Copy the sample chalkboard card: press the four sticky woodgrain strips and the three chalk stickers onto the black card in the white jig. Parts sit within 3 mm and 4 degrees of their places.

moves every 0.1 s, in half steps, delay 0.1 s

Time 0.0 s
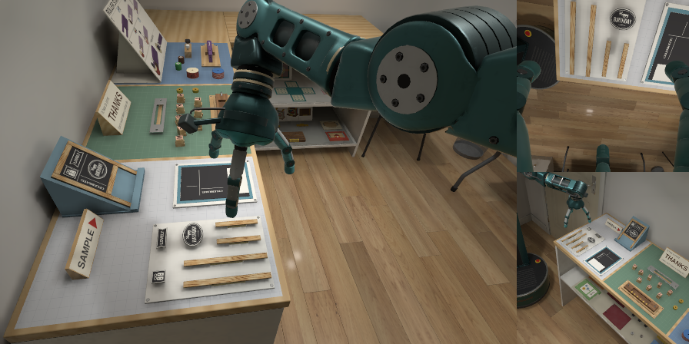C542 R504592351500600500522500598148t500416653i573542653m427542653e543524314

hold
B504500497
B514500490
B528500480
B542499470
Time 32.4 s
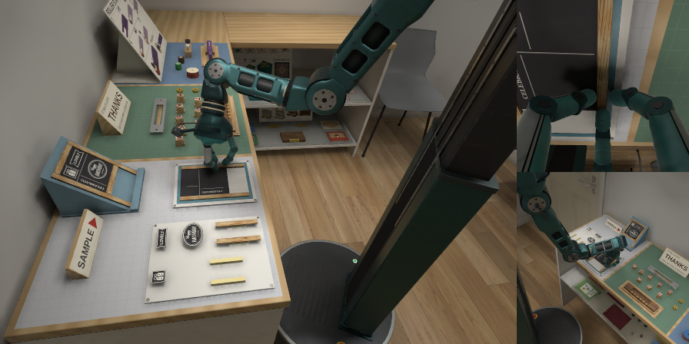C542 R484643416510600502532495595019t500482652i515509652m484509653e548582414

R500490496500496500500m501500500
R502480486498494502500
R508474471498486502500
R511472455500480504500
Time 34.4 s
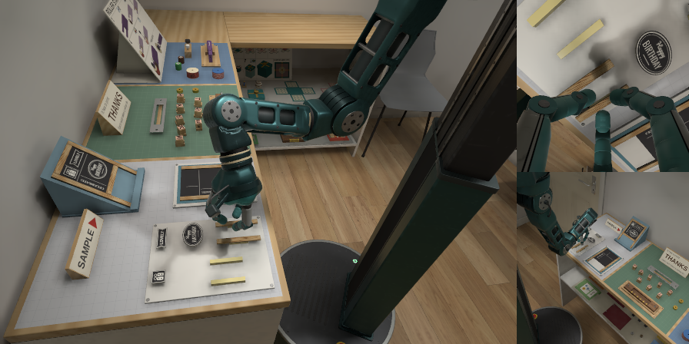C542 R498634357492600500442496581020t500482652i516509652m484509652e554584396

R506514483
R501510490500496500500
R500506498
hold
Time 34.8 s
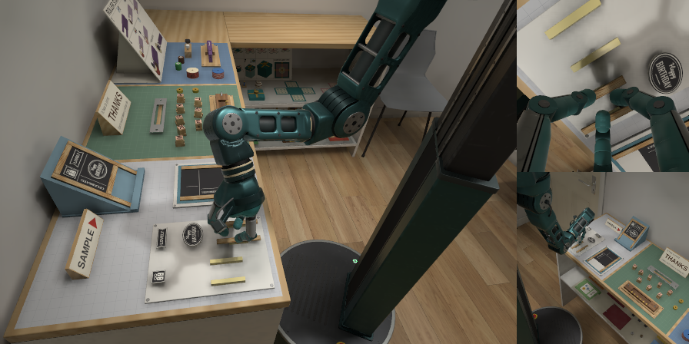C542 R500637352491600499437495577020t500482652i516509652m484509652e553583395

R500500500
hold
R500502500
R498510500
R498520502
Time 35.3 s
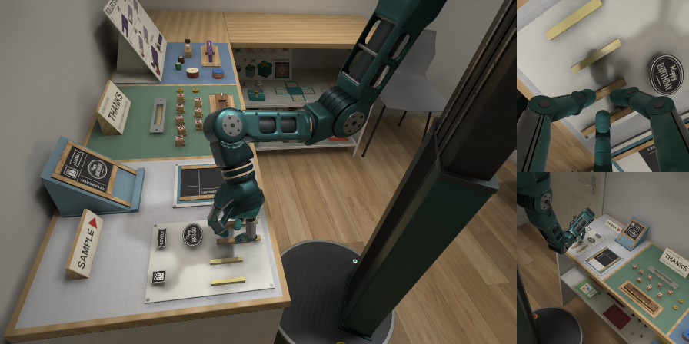C542 R499637352491600498437495577020t500482652i516509652m484509652e553583394

R498522502
R500516500
R500510500500500502500
hold
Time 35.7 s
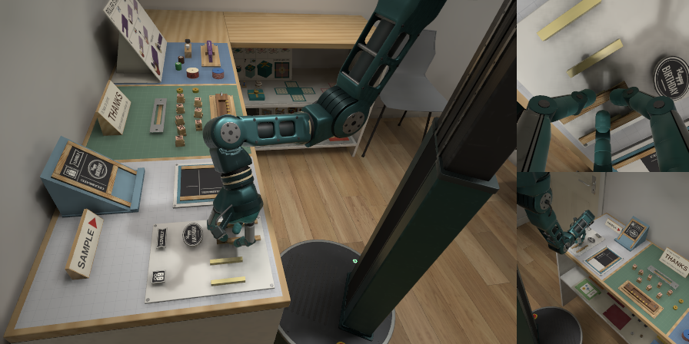C542 R499641352491600499437495577020t500482652i516509652m484509652e553583394

R500502500
hold
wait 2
Rt500505500i496498500m504498500
hold
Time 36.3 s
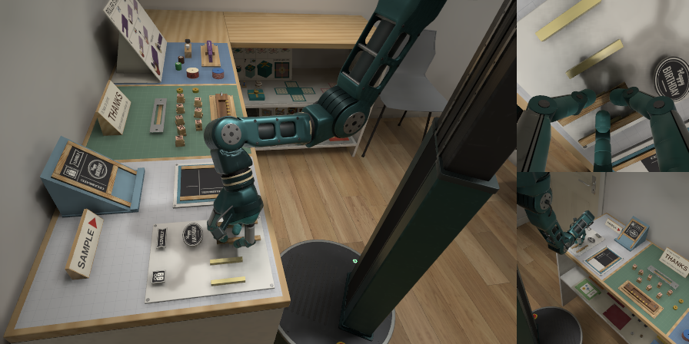C542 R499642352490600499437495577020t500482652i516509652m484509652e553583395

Ri496498500m504497500
Rt500505500i496498500m505497500
Ri496498500
Rt500505500i496498500m505497500
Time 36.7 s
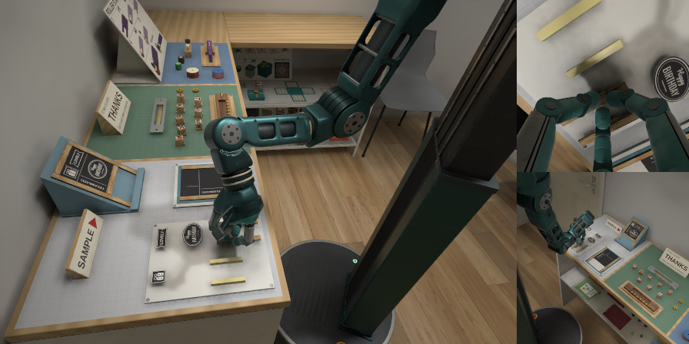C542 R499642352490599498437495577009t500488652i511506652m489506653e553583395

Rt500505500i496497500m505497500
Rt500505500i496497500m501499500
Rt500500499i496497500
Rt500503498i497498498m506497497
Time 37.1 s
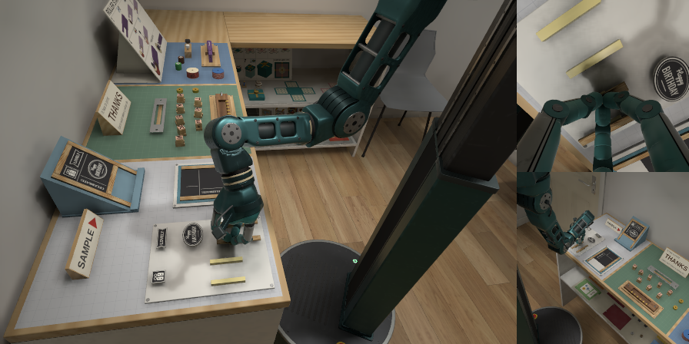C542 R499641352490599498437495577002t500491654i507504653m491505654e553583395

Rt500504497i496498497m507496496
Rt500505498
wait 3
R500500500
R500494502500502500500
R499484506500506500500
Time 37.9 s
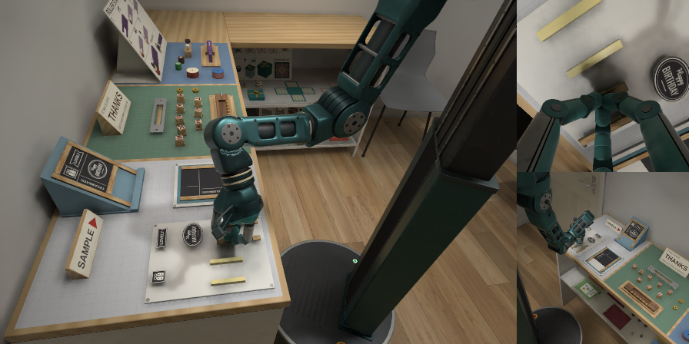C542 R499641352490599498437495577001t500491653i506503652m491505654e553583395

R498478514500512500500
R497478524500518500500
R496480534500526500500
R493484539500534500500
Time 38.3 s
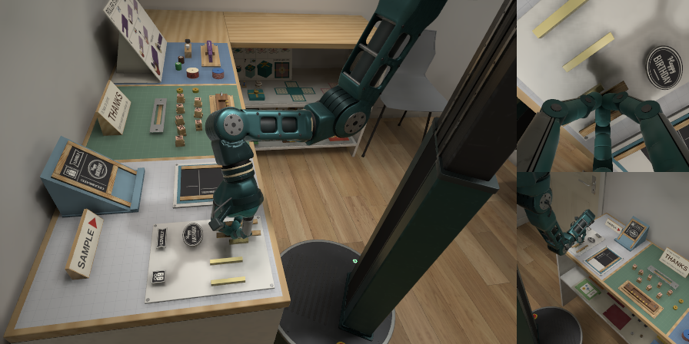C542 R499638355490599499443495582001t500490653i506503652m491505653e555584396

R493488545500540500500
R492490547500540500500
R490492547500540500500
R490496547500540500500
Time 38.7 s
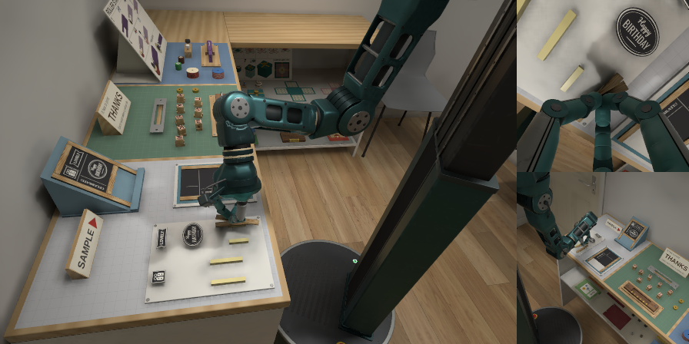C542 R497635364490600501466495594001t500490653i506503652m491505653e559586400

R492498547500540500500
R493498545500540500500
R493498545500540500500
R493500545502540500500
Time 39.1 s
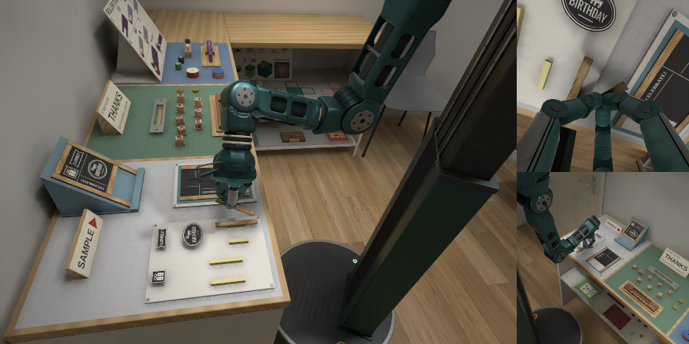C542 R495634374491600503493496600001t500490653i506503652m491505653e563587403

R492502547502540500500
R492504547500540500500
R492504547500540500500
R491504545502540500500
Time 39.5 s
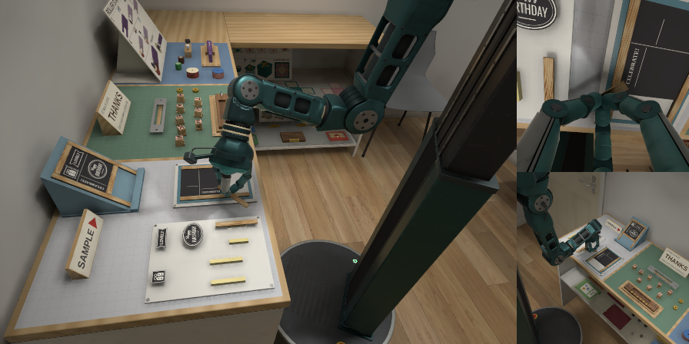C542 R494634383493600506522496597001t500490653i506503652m491505653e566587405

R490506547502540500500
R492506547500540500500
R492508547500540500500
R493510545502540500500
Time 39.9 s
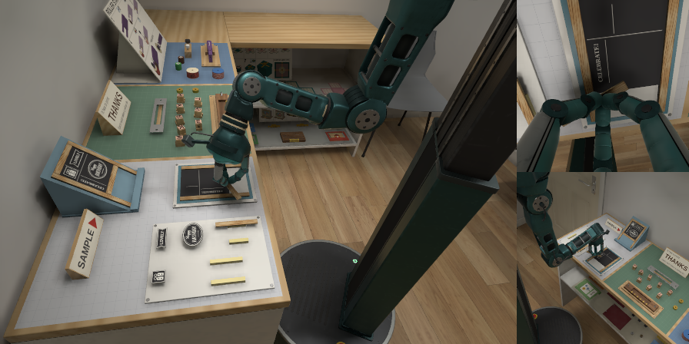C542 R492635393496600507549496587001t500490653i506503652m491505653e569587406

R493512541502538500500
R493512537502532502500
R494514530500524502500
R495514522500518500500
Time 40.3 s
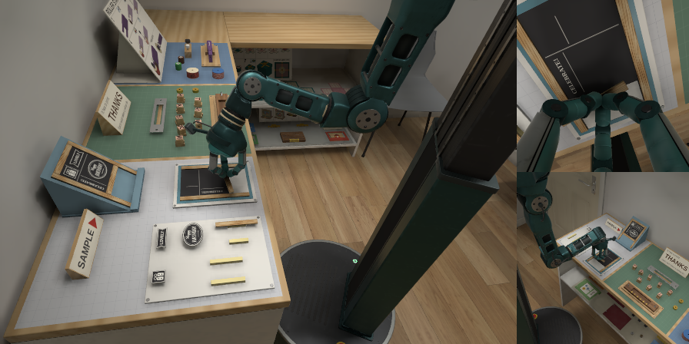C542 R491638402498600509570495571001t500490653i506503652m491505653e570588407

R498512516500512500500
R499512510502508500500
R500510504
hold
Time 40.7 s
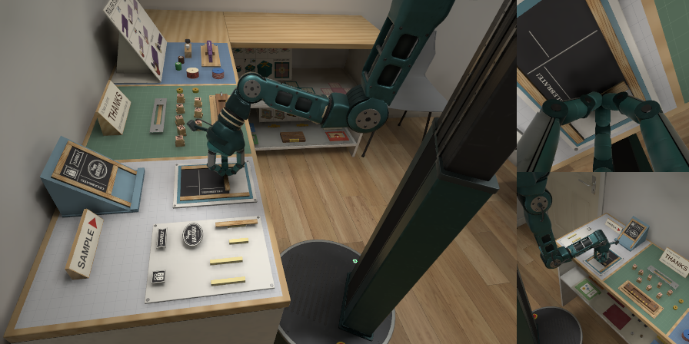C542 R490640405498600509577496564001t500490653i506503652m491505653e570588407

hold
hold
R502504500
R504508500
R504510500
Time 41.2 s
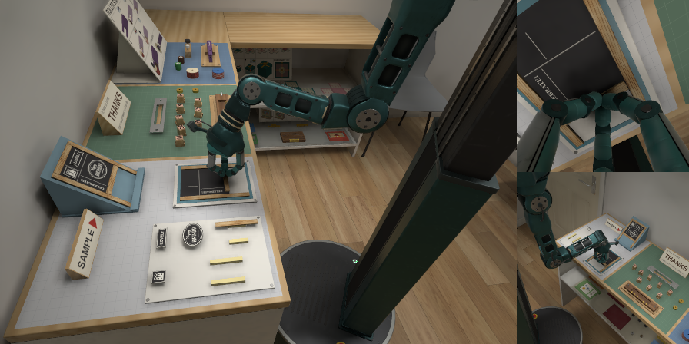C542 R490641405498600509577495564001t500490653i506503652m491505653e570588407

R502508500
R500506500
hold
hold
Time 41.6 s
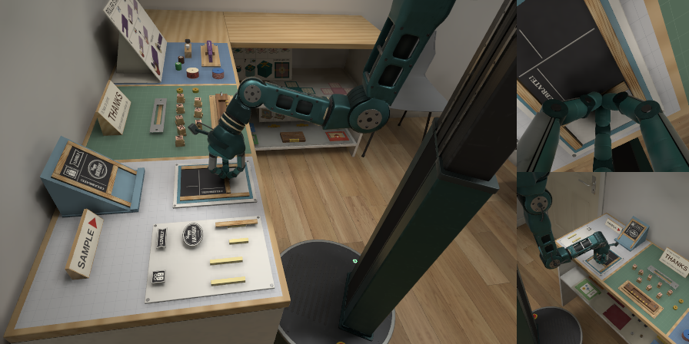C542 R491643405498600509577495564001t500490653i506503652m491505653e571588407

R500502502490500499500
R500504504482500498500
R500506504478500495500
R500510504480500496500
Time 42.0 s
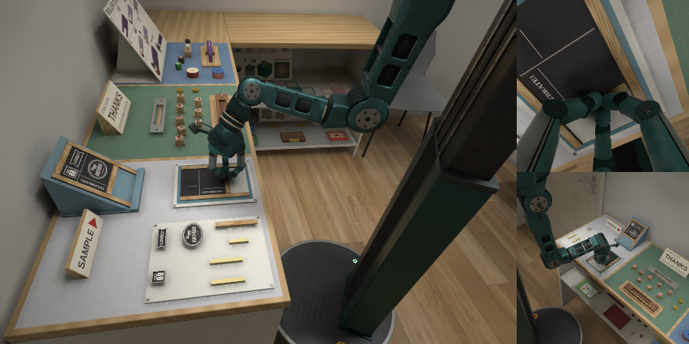C542 R491643406499600503577499564001t500491653i506503652m491505653e570588407

R500512502486500496500
R500514500
hold
hold
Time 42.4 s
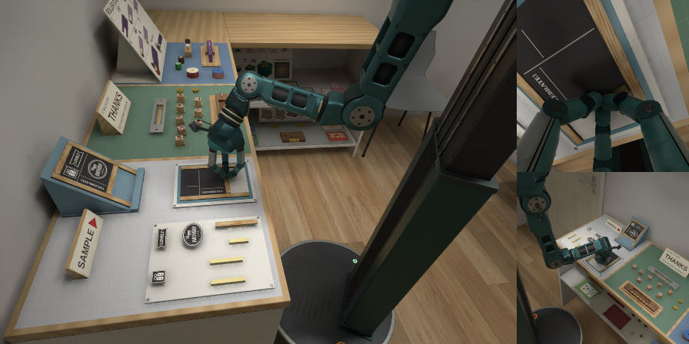C542 R491643406501600494577504564001t500491653i505503651m491505653e568587408

R500506496508500501500
R501500494518500502500t500501498i501501500m504498497
R501498494522500503500t500495499i507504501m498501498
R501498494522502503500t500491499i510506501m494504499
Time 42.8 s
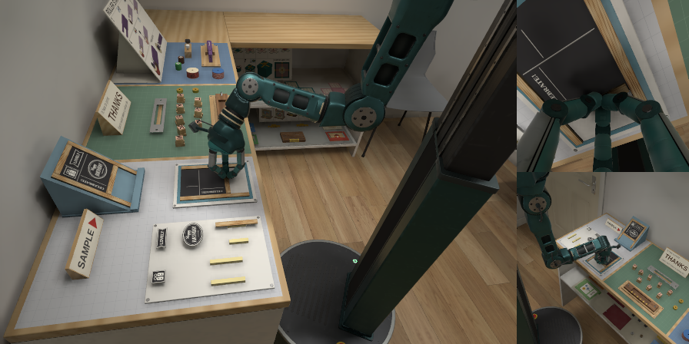C542 R491643406500600499577501564001t500491653i506503651m491505653e569588408

R500496496514500504500m493504500
Rt500495501
hold
R500498500
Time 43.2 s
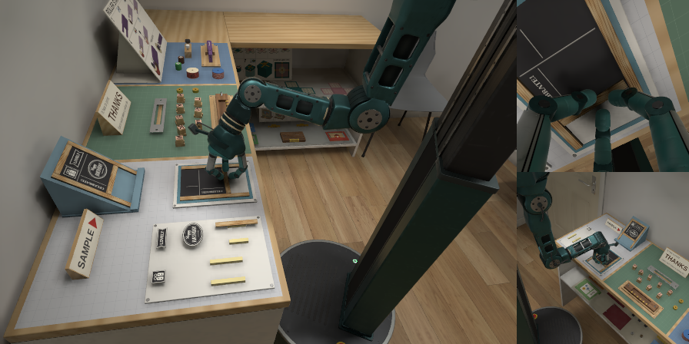C542 R491643405498600509577496564019t500482652i515509652m485509652e571588407

R500490496500498500500
R501480492500492500500
R502476484500484500500
R503476478500476500500
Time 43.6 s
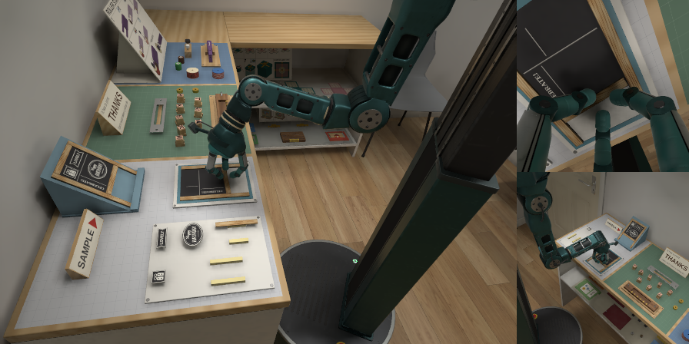C542 R491641405498600509575496566020t500482653i516509652m484509653e571588407

R505480472500468500500
R506480466500464500500
R506484464500460498500
R505486462500460498500
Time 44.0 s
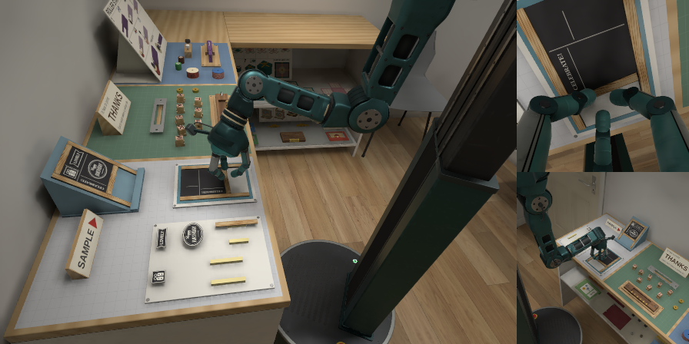C542 R492636399496600509560496580020t500482653i516509652m484509653e570588406

R505490462500460500500
R507492463500460500500
R506492464498460500500
R506494464498460500500
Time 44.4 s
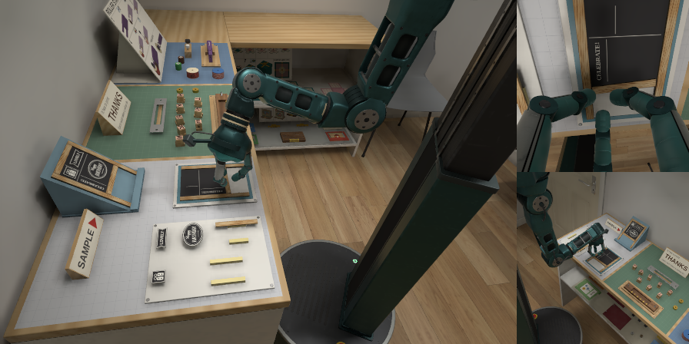C542 R493634391493599508535495593020t500482653i516509652m484509653e568587406

R506496464500460500500
R507496463500460498500
R506496464500460498500
R506498464498460500500
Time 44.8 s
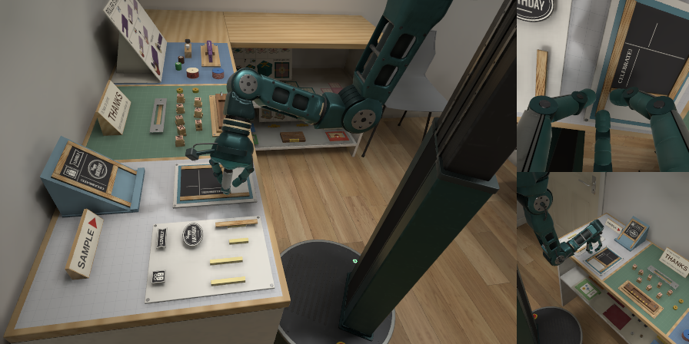C542 R494633384492599506507495600020t500482653i516509652m484509653e565587405

R506500464498460500500
R506500464500460500500
R506500464500460498500
R505502462500460498500
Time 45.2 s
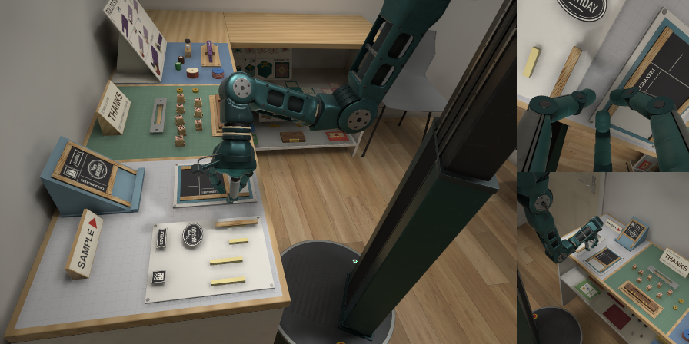C542 R495633377490599503479495598020t500482653i516509652m484509653e561586403

R505504462500460500500
R506508464500462500500
R506508470500466500500
R505508474498472500500
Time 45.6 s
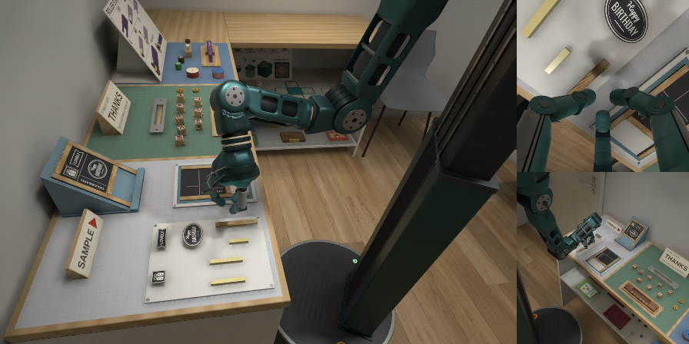C542 R496634369490600500452495588020t500482653i516509652m484509653e557585401

R502510480498478500500
R502512486500484500500
R501510492500490500500
R500510496
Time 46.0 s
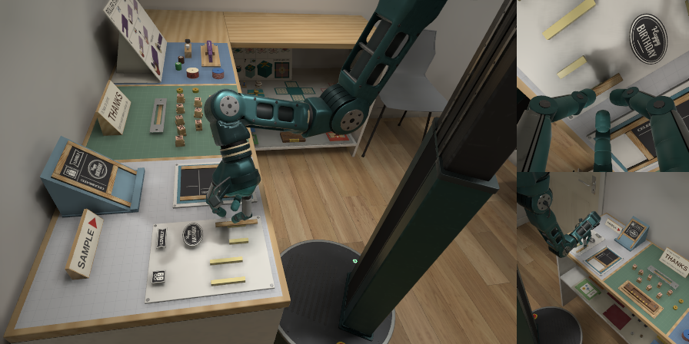C542 R497636364490599498438495579020t500482653i516509652m484509653e555584399

R500506498500498500500
hold
hold
R500510500
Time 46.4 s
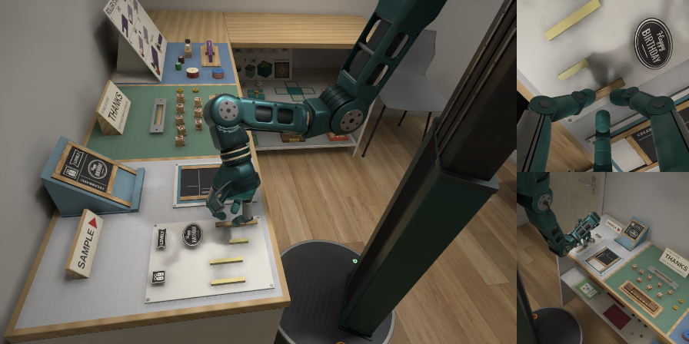C542 R497637364490600498436495577020t500482653i516509652m484509653e554584398

R500520500
R500522500
R500518500
R500510500
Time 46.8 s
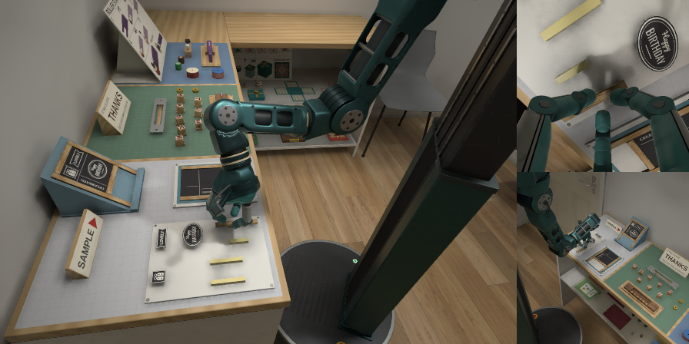C542 R497640364490600498437495577020t500482653i516509652m484509653e554584399

R500506500
R500502500
hold
hold
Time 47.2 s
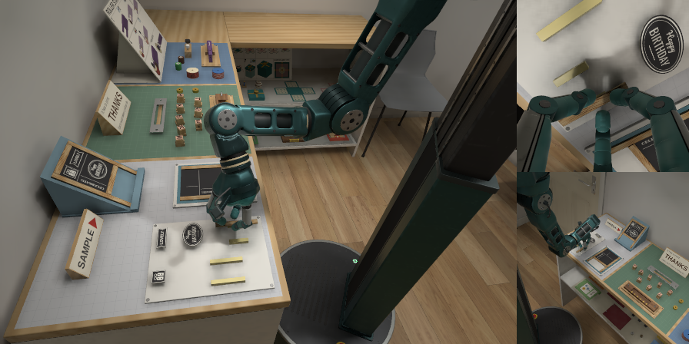C542 R497642364490600498437495577020t500482653i516509652m484509653e554584399

Rt500506500i496498501m505497500
hold
Rt500506500i496498500
Rt500506500i495497500m505497500
Rt500506500i494497500m505497500
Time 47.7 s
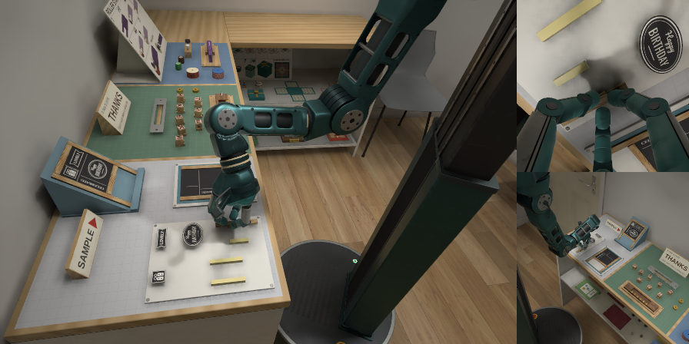C542 R497641364490599498437495577010t500488653i512507653m488507653e554584399

Rt500506500i495497500m505497500
Rt500505499i494497499m501499499
Rt500503498i497498498m504498498
Rt500505497i495497497m507496496
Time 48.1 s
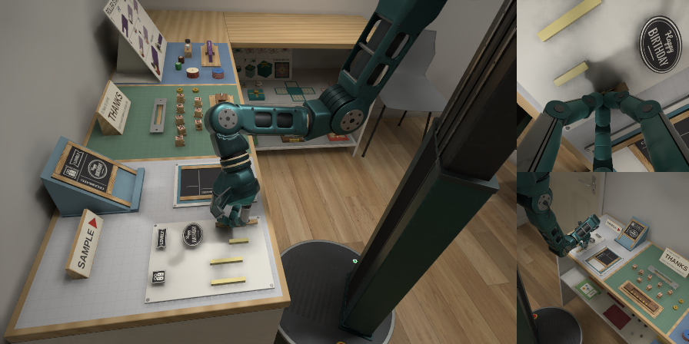C542 R497641364490599498437495577002t500492654i507504653m490506654e554584399

hold
hold
Ri497498498
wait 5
R500500500
R500494502
R497484506500504498500
R491478509500512500500
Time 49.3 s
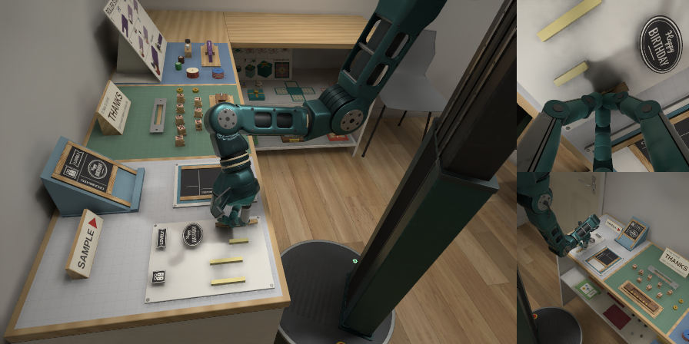C542 R497641364490600498437495577002t500492653i506504652m490506654e554584399

R484478514500518500500
R480482520500526500500
R475482525500532500500
R472486529500536500500
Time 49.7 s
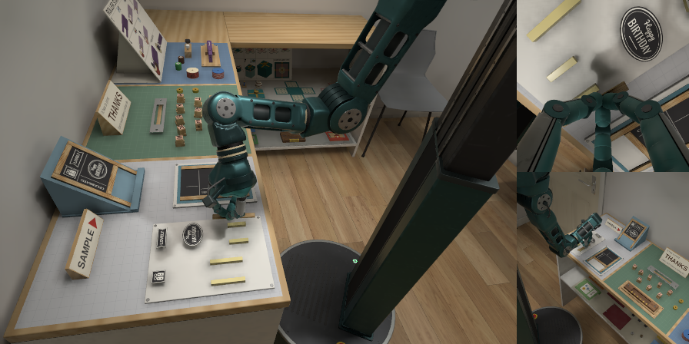C542 R494637367491600499446495584002t500492653i506504652m490506654e554584399

R470490531500536500500
R470492531500536500500
R470494529500536500500
R472496529502538502500
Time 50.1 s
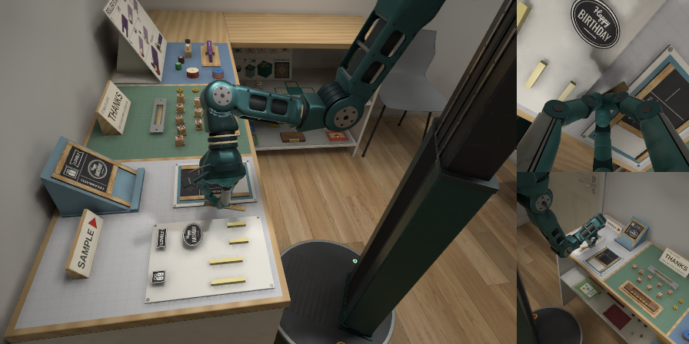C542 R489635373491600501469496595002t500492653i506504652m490506654e553584401

R472498529502538502500
R472498529500536500500
R470500529500536500500
R470500531500536500500
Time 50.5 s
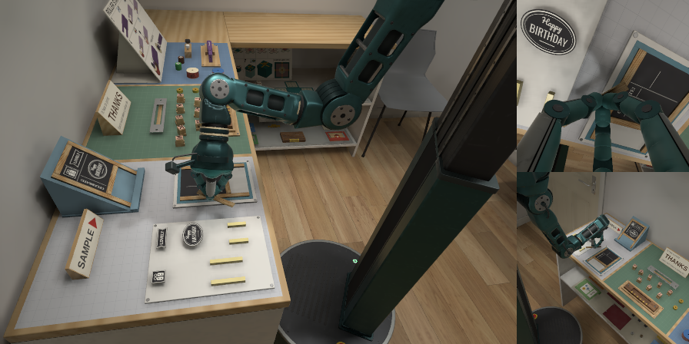C542 R483634379492600504495495600002t500492653i506504652m490506654e552584403

R470502531500536502500
R470502529500538502500
R472502529502538500500
R472502529502536500500
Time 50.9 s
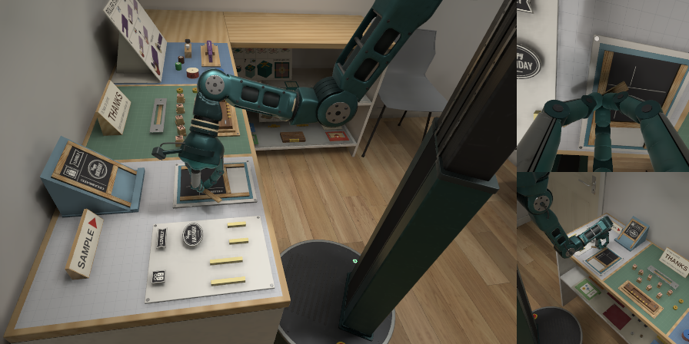C542 R477634385493600506521496598002t500492653i506504652m490506654e550583404

R470504531500536500500
R470506529500536502500
R470506531500538502500
R472508529500536500500
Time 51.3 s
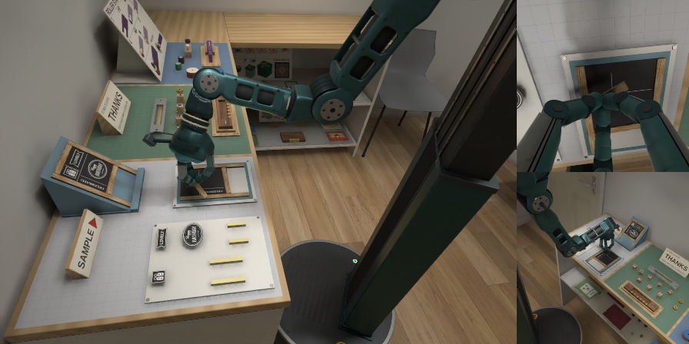C542 R471635391495600508546495589002t500492653i506504652m490506654e547582405

R472510529500536500500
R475512527502534500500
R477512523502530502500
R482512518500522502500
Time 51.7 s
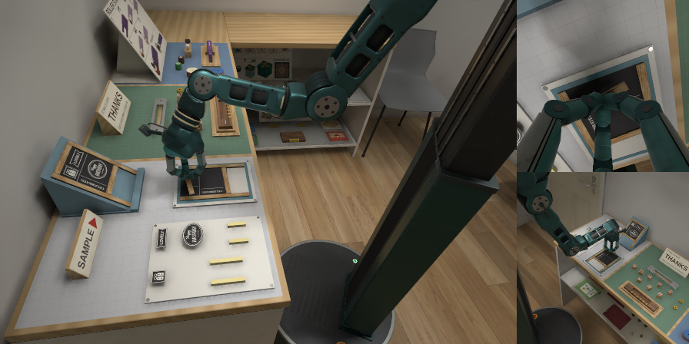C542 R465637397498600509567495574002t500491653i506504652m490506654e544581406

R486512514500518500500
R491512509500512500500
R495512505502506500500
R498508502
